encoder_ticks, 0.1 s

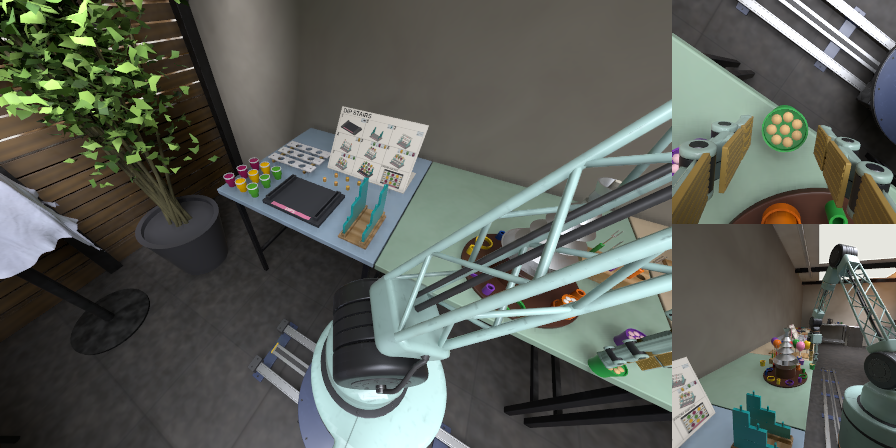R joints 149 30 124 0 27 -86, -492 -318 847, 0 0 -100, 89 46 0, 68. Torso joints 14. Base. Camera 21 141 1443, 35 -59 -73, -86 -51 0
3741,2384,3454,2053,2354,1066,68,14,0,0,2048

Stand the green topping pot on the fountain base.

3738,2384,3455,2042,2353,1077,68,14,0,0,2048
